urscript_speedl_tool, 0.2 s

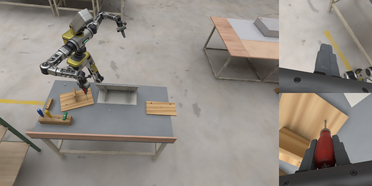R -408 1255 947, -1 100 -1, 91 0 -41, 27. L -73 1127 1699, 42 82 -39, -69 0 -73, 0. Base. Camera 1437, 8 79 60, 100 -10 0

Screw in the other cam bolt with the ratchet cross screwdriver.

speedl(in_tool([-0.004, 0.004, 0.000, -0.01, -0.01, 0.99]), a=5) # right
rq_move(255) # right
speedl(in_tool([0.000, 0.000, 0.000, 0.00, 0.00, 0.00]), a=5) # left
rq_move(255) # left
set_base([0.000, 0.000, 0.00])
